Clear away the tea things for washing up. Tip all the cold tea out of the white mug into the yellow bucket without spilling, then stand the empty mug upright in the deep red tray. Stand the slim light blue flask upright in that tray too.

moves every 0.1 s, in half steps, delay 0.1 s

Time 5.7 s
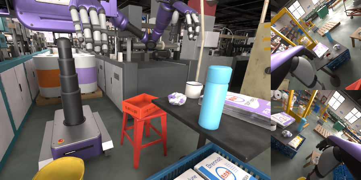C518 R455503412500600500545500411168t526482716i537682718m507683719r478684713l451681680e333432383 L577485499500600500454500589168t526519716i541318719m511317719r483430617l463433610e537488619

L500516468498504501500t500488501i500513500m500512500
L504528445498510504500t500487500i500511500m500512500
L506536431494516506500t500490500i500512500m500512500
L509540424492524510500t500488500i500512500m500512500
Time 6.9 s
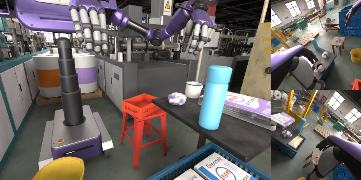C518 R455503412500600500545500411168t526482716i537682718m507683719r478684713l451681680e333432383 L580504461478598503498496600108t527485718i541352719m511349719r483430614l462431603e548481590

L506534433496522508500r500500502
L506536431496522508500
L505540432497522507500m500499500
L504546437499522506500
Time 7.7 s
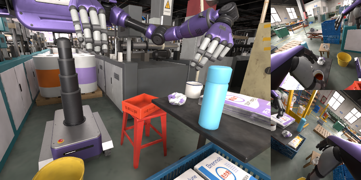C518 R455503412500600500545500411168t526482716i537682718m507683719r478684713l451681680e333432383 L582525435462592514535500594109t526486718i541351719m511350719r483430616l463431604e546477541

R498498504 L496532498497500492500
L497516502
hold
hold
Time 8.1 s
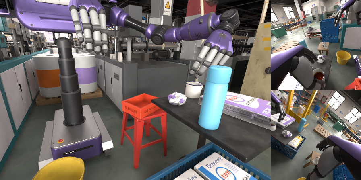C518 R455503412500600500545500411168t526482716i537682718m507683719r478684713l451681680e333432383 L582531434465592514536499593109t526486718i541351719m511350719r483430616l463431604e545479542

hold
hold
hold
L495496503
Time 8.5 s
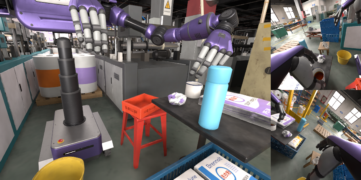C518 R455503412500600500545500411168t526482716i537682718m507683719r478684713l451681680e333432383 L582531434465593514536500593109t526486718i541351719m511350719r483430616l463431604e545479542

hold
hold
hold
L501514497
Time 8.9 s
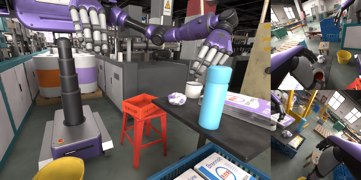C518 R455503412500600500545500411168t526482716i537682718m507683719r478684713l451681680e333432383 L582531434465593514536500593109t526486718i541351719m511350719r483430616l463431604e545479543

L504532492
L503556491499500503500
L501570494
L497572499
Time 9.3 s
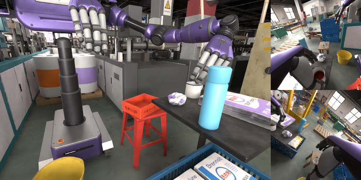C518 R455503412500600500545500411168t526482716i537682718m507683719r478684713l451681680e333432383 L583541432463592514536501593109t526486718i541351719m511350719r483430616l463431604e543480537

L497564502
L497548502
L495534503
L495516503
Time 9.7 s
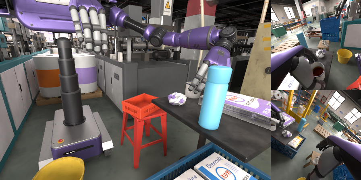C518 R455503412500600500545500411168t526482716i537682718m507683719r478684713l451681680e333432383 L583553432463592514536501593109t526486718i541351719m511350719r483430616l463431604e541482535

hold
hold
hold
hold
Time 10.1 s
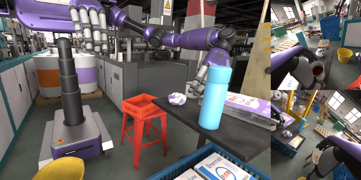C518 R455503412500600500545500411168t526482716i537682718m507683719r478684713l451681680e333432383 L583554432464592514536500593109t526486718i541351719m511350719r483430616l463431604e541483536

hold
L497498502
hold
hold
hold
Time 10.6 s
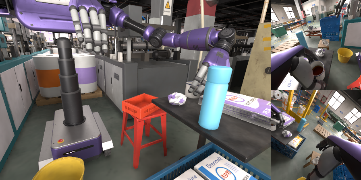C518 R455503412500600500545500411168t526482716i537682718m507683719r478684713l451681680e333432383 L583554432464592514536500593109t526486718i541351719m511350719r483430616l463431604e541483536

Lt500496500i500505500m500505500
L498498504
Lt500496500i500505500m500505500
Lt500496500i500505500m500505500
Lt500496500i500505500m500505500
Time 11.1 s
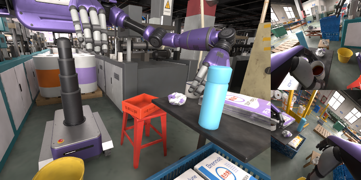C518 R455503412500600500545500411168t526482716i537682718m507683719r478684713l451681680e333432383 L583554432464592513536500593099t527482718i541356719m511356719r483430616l463431604e541483536

Lt500496500i500505500m500505500
Lt500496500i500505500m500505500
Lt500496500i500505500m500505500
Lt500496500i500505500m500505500
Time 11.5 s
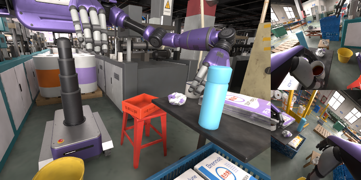C518 R455503412500600500545500411168t526482716i537682718m507683719r478684713l451681680e333432383 L583554432464592514536500593087t527476718i541363719m511362719r483430616l463431604e541483536

Lt499496500i500505500m500505500
Lt499496500i500505500m500505500
Lt500496500i500501500m500505500
Lt500495500i500499500m500505500
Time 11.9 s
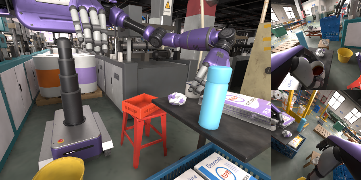C518 R455503412500600500545500411168t526482716i537682718m507683719r478684713l451681680e333432383 L583554432464592514536500593078t526472718i541368720m511368719r483430616l463431604e541483536

Lt500496499i500503499m500502499r500500499
Lt501489498i499507499m500505498r500499495l500500496
Lt501481497i499510499m500509497r500500495l501500495
Lt501480498r500500495l501499496
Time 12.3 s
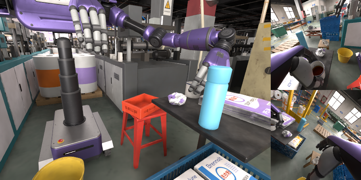C518 R455503412500600500545500411168t526482716i537682718m507683719r478684713l451681680e333432383 L583554432464592514536500593075t526471717i541369719m511369719r483429614l463431603e541483536

Lt501479498i499510499m500511498r500500495l501499496
Lt502479497i499511498r500499495l501499496
Lr500499495l501499496
Lr499499495l500499496
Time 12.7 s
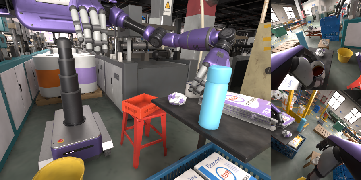C518 R455503412500600500545500411168t526482716i537682718m507683719r478684713l451681680e333432383 L583554432464592514536500593073t526469718i541370719m511370719r483429606l463430596e541483536

L495488503
L497472502r499499495l500499496
L497452502
L498432501i499510499r500498497l500499497
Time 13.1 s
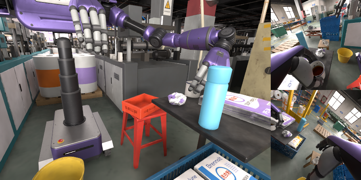C518 R455503412500600500545500411168t526482716i537682718m507683719r478684713l451681680e333432383 L583551432464592514536500593073t526470718i542370719m511370719r482428600l462428591e542482537

L492416506
L482404509r500497499l500499499
L461418517e507492510
L433452523
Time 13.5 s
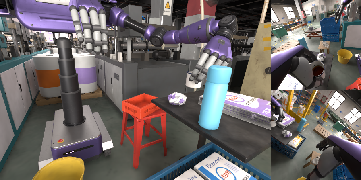C518 R455503412500600500546500411168t526482716i537682718m507683719r478684713l451681680e333432383 L581534433466593513535500594073t526469718i542370720m511370719r483426598l461427589e544482544

L415486531
L404510536
L400520538
L396526539
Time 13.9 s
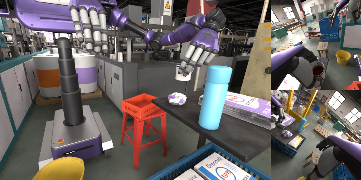C518 R455503412500600500546500411168t526482716i537682718m507683719r478684713l451681680e333432383 L562531439468594513535499594073t526469718i542370720m511370719r483425598l461427589e542493563

L397528533
L398534527
L398540520
L397544511503504508500
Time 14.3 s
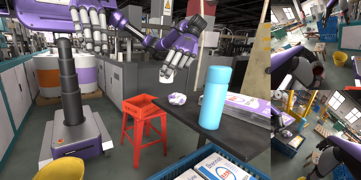C518 R455503412500600500546500411168t526482716i537682718m507683719r478684713l451681680e333432383 L541538445467594512535500594073t526469718i542370720m511370719r483425598l461427589e537502576

L396548502
L398550496
L401554492
L405556487
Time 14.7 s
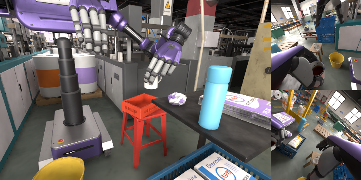C518 R455503412500600500545500411168t526482716i537682718m507683719r478684713l451681680e333432383 L519549446466593514536499593073t526469718i542370720m511370719r483425598l461427589e531510579

L406558481
L407558476
L410558474
L411560471
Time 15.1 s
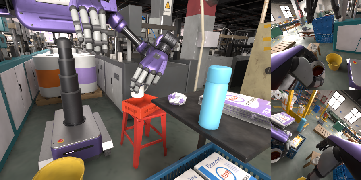C518 R455503412500600500545500411168t526482716i537682718m507683719r478684713l451681680e333432383 L502560442465593515536499593073t526469718i542370720m511370719r483425598l461427589e526516578

L413562467
L414564466496502501500
L416562465
L414562466
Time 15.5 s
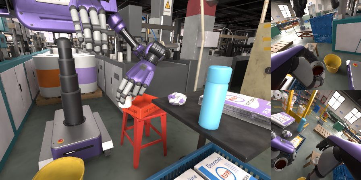C518 R455503412500600500545500411168t526482716i537682718m507683719r478684713l451681680e333432383 L481576434465592516538499592073t526469718i542370720m511370720r483425598l461427589e515526571

L413562464
L413562464
L416562465
L416562465
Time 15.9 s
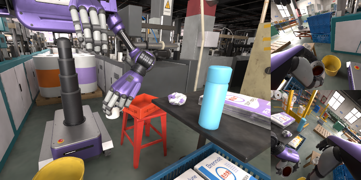C518 R455503412500600500545500411168t526482716i537682718m507683719r478684713l451681680e333432383 L463590427464592516538498592073t526469718i542370720m511370720r483425598l461427589e505534564

L416564465
L415562463494500499500
L416562465
L416560465
